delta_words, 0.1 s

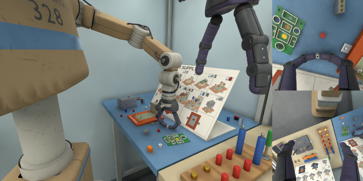R 142 41 243, 0 100 0, -6 0 100, 126, tips 0 -74 146, 0 74 147. L 137 351 596, 0 100 0, -73 0 68, 8, tips 0 13 130, 0 -12 131. Base. Camera 350, -1 27 96, 100 3 0

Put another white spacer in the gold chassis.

R right 0 L right 0 close 8t500499497i500505496 B500500500
